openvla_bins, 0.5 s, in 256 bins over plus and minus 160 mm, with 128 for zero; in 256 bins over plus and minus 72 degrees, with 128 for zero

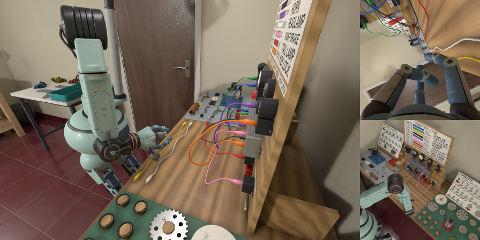R -47 59 691, 75 -12 66, -60 32 74, 29, tips 0 28 103, 17 10 146, -17 10 146. Base. Camera 1305, -4 -88 -48

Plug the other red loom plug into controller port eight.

124 96 215 87 102 95 52 128 128 128 128 128 128 128 128 128 128 128 128
